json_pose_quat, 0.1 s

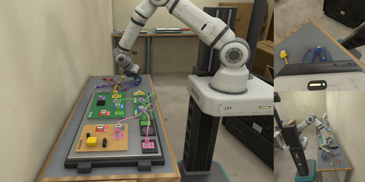R -296 -388 32, -43 47 -77, 66 75 8, 30. Base. Camera 873 -448 468, -91 4 -41, 5 100 -1
{"arm": {"position": [-0.296, -0.388, 0.032], "rotation": [0.302, -0.320, -0.884, -0.157], "gripper": 0.030}, "base": [0.000, 0.000, 0.000]}

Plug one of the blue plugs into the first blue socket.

{"arm": {"position": [-0.296, -0.387, 0.029], "rotation": [0.285, -0.277, -0.905, -0.151]}}
